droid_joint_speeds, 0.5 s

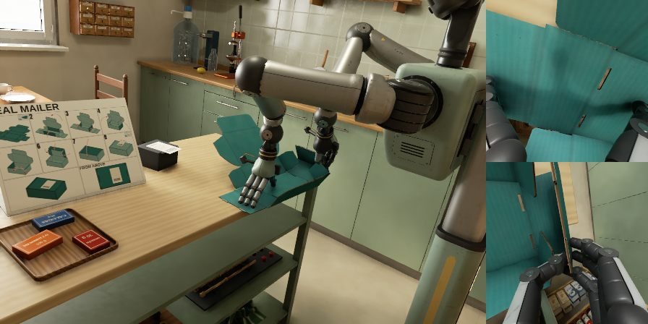R joints 116 -4 -128 118 -76 12 -65, 410 -144 916, 13 -53 -84, -12 -85 51, 0, tips 0 -3 142, 23 12 147, 0 14 147, -23 -4 142. L joints 95 28 -119 105 -65 -3 -94, 479 147 818, 1 2 -100, 19 -98 -2, 126, tips 0 103 125, 23 -103 128, 0 -104 127, -23 -102 129. Torso joints 728. Base. Camera -185 1118 1380, 58 -74 -35, -75 -65 12

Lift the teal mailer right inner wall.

[0.23, 0.66, -0.01, 0.40, 0.36, -0.24, -0.16, 0.95, 0.000, -0.010, 0.002, 0.000, 0.006, -0.001, 0.000, 0.005, 0.000, 0.000, 0.011, 0.003, 0.00, 0.01, 0.00, 0.01, 0.00, 0.00, 0.00, 0.00, 0.000, 0.000, 0.000, 0.000, -0.002, -0.001, 0.000, 0.003, 0.001, 0.000, 0.000, 0.000, -0.001, 0.000, 0.000, 0.000]
